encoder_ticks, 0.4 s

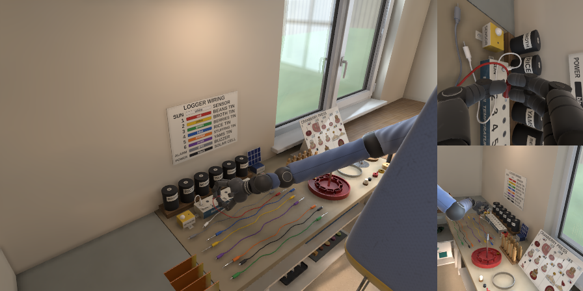R joints 49 28 -89 100 4 -45 85, 817 135 125, 72 45 -53, 60 -2 80, 1, tips 0 -18 159, 15 5 160, -15 8 162. Torso joints 908. Base. Camera -91 650 937, 76 -45 -46, -52 -85 -3
2611,2363,1040,3184,2094,1532,3020,1,0,-18,159,15,5,160,-15,8,162,908,0,0,2048

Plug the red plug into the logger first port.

2475,2350,1140,3116,2305,1715,3245,0,0,1,147,15,-10,150,-15,-11,150,908,0,0,2048
